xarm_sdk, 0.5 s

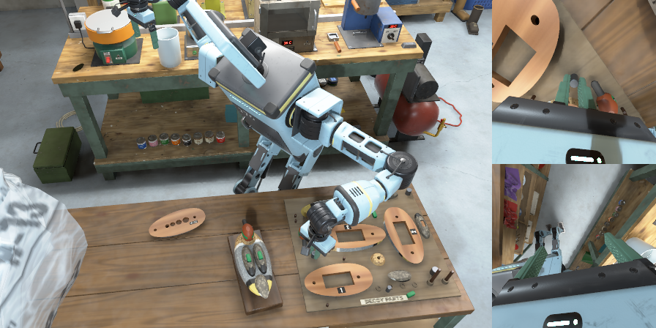R 308 -392 444, 0 0 -100, 0 -100 0, 110. L 346 517 34, -1 0 -100, -4 -100 0, 16. Base. Camera 965 854 1221, -46 -49 -74, -72 69 -1
right.set_servo_cartesian([307.8, -392.2, 444.2, -180.0, 0.1, 0.1])
right.set_gripper_position(850)
left.set_servo_cartesian([345.7, 517.1, 33.9, -180.0, 0.3, -2.3])
left.set_gripper_position(123)
base.move(0.0, 0.0, 0.0)

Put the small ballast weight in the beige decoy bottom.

right.set_servo_cartesian([307.8, -392.1, 444.4, -180.0, 0.1, 0.1])
left.set_servo_cartesian([350.4, 496.9, 64.1, -180.0, 0.3, -3.0])
left.set_gripper_position(76)
